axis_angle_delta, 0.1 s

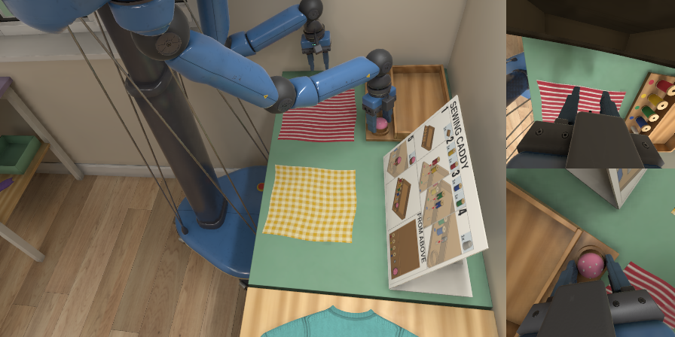R 550 60 42, 10 -11 -99, -72 -70 0, 55. L 348 289 90, 10 0 -99, 99 1 10, 40. Base. Camera 431 -854 1026, -21 58 -79, 98 15 -15

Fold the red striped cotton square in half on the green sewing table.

right position: -0.1 0.0 2.2; rotation: -0.86 0.38 -0.35 0.1
left position: -0.1 -0.9 0.0
base: 0.0 0.0 0.0
